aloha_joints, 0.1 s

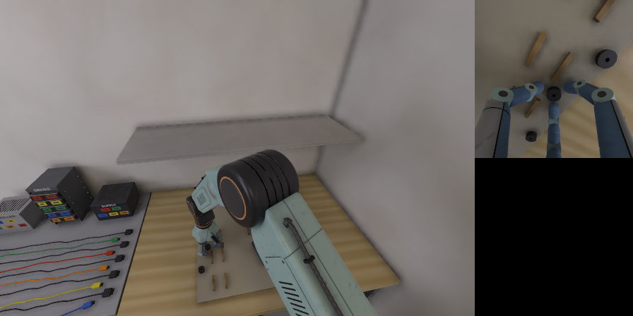R joints -26 45 93 -3 37 -65, 484 243 26, 0 1 -100, -6 100 0, 35, tips 0 -26 146, 22 12 146, -22 13 146. Torso joints 313. Base. Camera 56 195 734, 81 -14 -56, -17 -99 0
[-0.455, 0.783, 1.626, -0.057, 0.651, -1.137, 0.25, 0.000, -0.026, 0.146, 0.022, 0.012, 0.146, -0.022, 0.013, 0.146, 0.313, 0.000, 0.000, 0.000]

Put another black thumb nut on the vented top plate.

[-0.455, 0.782, 1.627, -0.057, 0.651, -1.136, 0.19, 0.000, -0.020, 0.146, 0.018, 0.010, 0.146, -0.018, 0.010, 0.146, 0.313, 0.000, 0.000, 0.000]
